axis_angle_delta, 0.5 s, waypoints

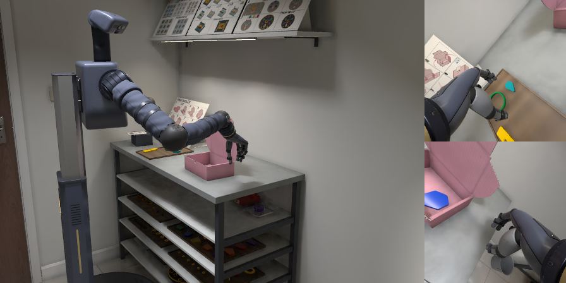R 549 -266 979, 0 0 -100, 93 36 0, 41, tips 15 19 124, 24 75 126, 6 75 125, -10 40 66, -21 39 59. L 465 416 955, 2 -1 -100, -99 14 -2, 83, tips 15 2 124, 24 -96 125, 6 -96 125, -10 -40 66, -21 -39 60. Base. Camera -213 -1735 1457, 40 89 -23, 91 -41 0

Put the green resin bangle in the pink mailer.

right position: 0.0 0.0 0.0; gripper: 4.1; thumb: 0.0 0.0 0.0; index: 0.0 0.1 0.0; middle: 0.0 0.0 0.0; ring: 0.0 0.0 0.0; little: 0.0 0.0 0.0
left position: -0.8 5.5 -0.3; rotation: 0.27 -0.01 0.96 1.8; gripper: 8.3; thumb: 0.0 0.0 0.0; index: 0.0 0.0 0.0; middle: 0.0 0.0 0.0; ring: 0.0 -0.1 -0.1; little: 0.0 0.0 -0.1
base: 0.0 0.0 0.0
